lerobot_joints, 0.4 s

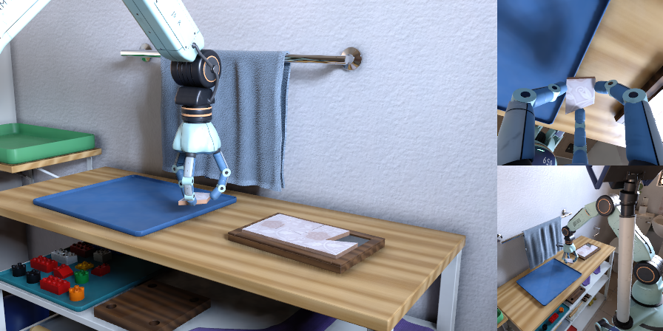R joints -22 31 95 -5 44 98, 466 203 56, 0 1 -100, 29 -96 -1, 49, tips 0 -31 146, 28 17 146, -29 17 145. Torso joints 174. Base. Camera -7 -793 369, 50 84 -22, 86 -51 1
{"j1.pos": -22.2, "j2.pos": 30.5, "j3.pos": 94.9, "j4.pos": -5.0, "j5.pos": 44.1, "j6.pos": 98.3, "grip.pos": 34, "thumb_x.pos": 0.0, "thumb_y.pos": -31.1, "thumb_z.pos": 145.8, "index_x.pos": 28.3, "index_y.pos": 16.7, "index_z.pos": 145.9, "middle_x.pos": -29.0, "middle_y.pos": 16.5, "middle_z.pos": 145.5, "t1.pos": 173.6, "forward.pos": 0.0, "left.pos": 0.0, "turn_left.pos": 0.0}

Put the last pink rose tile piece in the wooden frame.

{"j1.pos": -11.6, "j2.pos": 34.3, "j3.pos": 86.3, "j4.pos": -2.8, "j5.pos": 48.5, "j6.pos": 95.9, "grip.pos": 24, "thumb_x.pos": 0.0, "thumb_y.pos": -27.0, "thumb_z.pos": 144.6, "index_x.pos": 22.9, "index_y.pos": 12.7, "index_z.pos": 144.4, "middle_x.pos": -24.2, "middle_y.pos": 13.9, "middle_z.pos": 144.3, "t1.pos": 173.6, "forward.pos": 0.0, "left.pos": 0.0, "turn_left.pos": 0.0}
